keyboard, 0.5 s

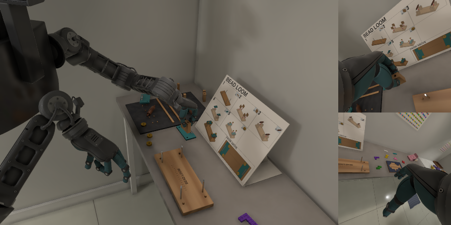R -166 568 556, 0 100 0, 94 0 -33, 96, tips 15 -12 123, 24 105 124, 6 106 125, -10 40 66. L 82 715 977, 1 100 2, -82 2 -57, 12, tips 15 -31 124, 24 -57 125, 6 -59 125, -10 -42 56. Base. Camera 866, 0 56 83, 100 0 0

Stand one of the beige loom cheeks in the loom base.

L> a16 f6 s56 e8 x12
